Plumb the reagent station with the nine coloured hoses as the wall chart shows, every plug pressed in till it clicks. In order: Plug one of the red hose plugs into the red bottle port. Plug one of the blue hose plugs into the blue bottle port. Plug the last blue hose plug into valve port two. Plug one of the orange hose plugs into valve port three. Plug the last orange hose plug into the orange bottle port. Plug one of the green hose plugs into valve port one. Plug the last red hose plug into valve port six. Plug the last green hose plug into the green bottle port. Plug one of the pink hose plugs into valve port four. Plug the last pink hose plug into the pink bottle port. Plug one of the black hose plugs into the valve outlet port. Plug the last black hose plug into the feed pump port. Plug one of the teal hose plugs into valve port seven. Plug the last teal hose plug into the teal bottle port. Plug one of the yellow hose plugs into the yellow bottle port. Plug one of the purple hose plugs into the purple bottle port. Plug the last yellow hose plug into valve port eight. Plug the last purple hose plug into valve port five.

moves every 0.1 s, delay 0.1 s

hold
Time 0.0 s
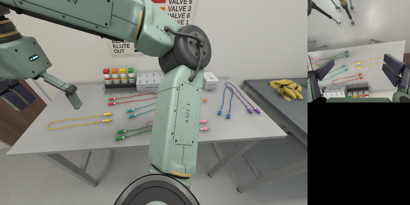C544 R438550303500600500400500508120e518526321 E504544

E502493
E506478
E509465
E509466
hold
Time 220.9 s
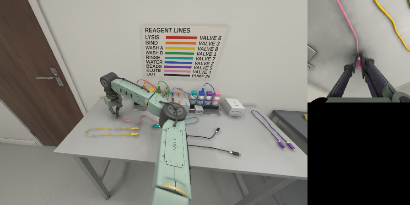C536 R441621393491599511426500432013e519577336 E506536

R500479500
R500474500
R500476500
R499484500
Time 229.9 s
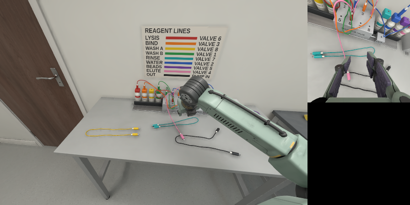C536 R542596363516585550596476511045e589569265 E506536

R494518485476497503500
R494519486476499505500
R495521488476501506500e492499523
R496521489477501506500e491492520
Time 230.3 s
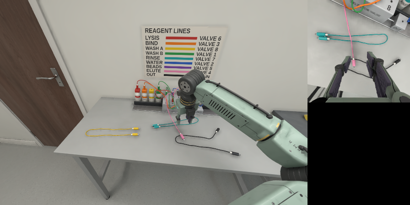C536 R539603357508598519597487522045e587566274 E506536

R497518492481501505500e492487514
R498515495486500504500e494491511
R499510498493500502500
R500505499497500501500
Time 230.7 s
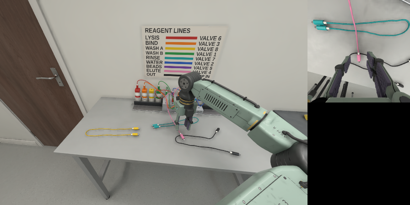C536 R538610354501600494597500523045e584563280 E506536

hold
hold
hold
R500503500500499499475
R500507499500498499500
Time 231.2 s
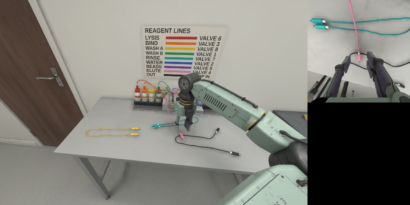C536 R538611354501600493597501523045e583563281 E506536

R500515499500495499500
R501521498500494500500
R501522499500496500500
R501518499
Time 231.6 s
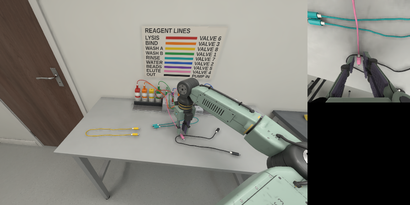C536 R539618353502600493596500529020e584567281 E506536

R500511500
R500506500500499500500e500498499
Re500497499
hold
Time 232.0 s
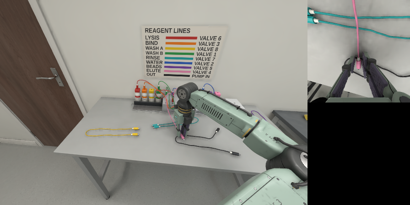C536 R539622353503600493595500530020e584569281 E506536

hold
R500500500500500500480
hold
hold
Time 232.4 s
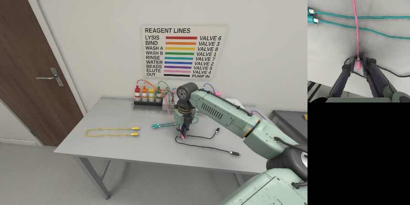C536 R539622353503600493595500530018e584569281 E506536

hold
hold
hold
hold
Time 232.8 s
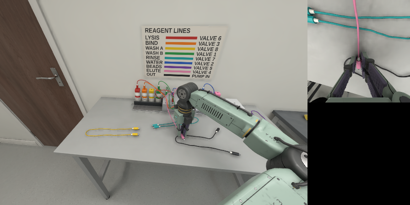C536 R539622353503600493595500530013e584569281 E506536

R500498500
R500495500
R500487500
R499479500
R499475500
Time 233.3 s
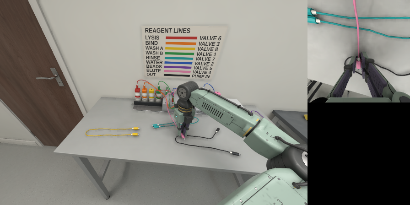C536 R539619353503600493595500530013e584568281 E506536

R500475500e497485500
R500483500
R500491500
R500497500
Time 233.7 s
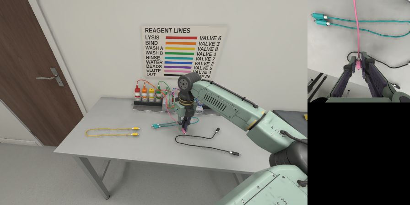C536 R539610353503600493595500530014e583563281 E506536

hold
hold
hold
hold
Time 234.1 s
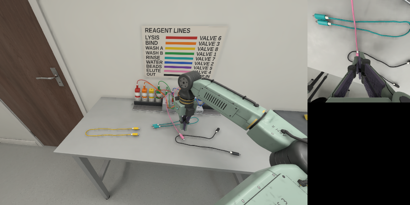C536 R538609353503600493595500530000e583562281 E506536

hold
R500500500500500500540
R500500500500500500540
R500500500500500500540
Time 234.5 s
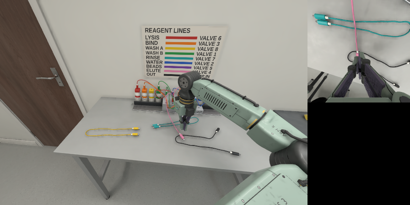C536 R539609353503600493595500530000e583562281 E506536

R500500500500500500540
R500500500500500500533
hold
hold
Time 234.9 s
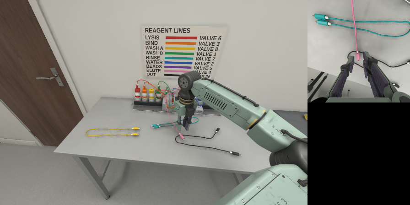C536 R539609353503600493595500530029e583562281 E506536

hold
hold
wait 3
R500502500500500500485
R499505500500498500500
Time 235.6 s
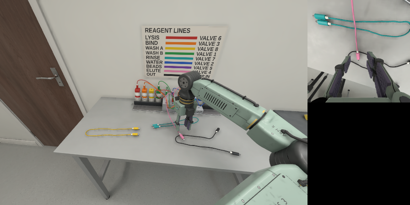C536 R539609353503600493595500530045e583562281 E506536

R498512499500495500500
R497518499500492500500
R498520499500493500500
R499520500500496500500e502508499
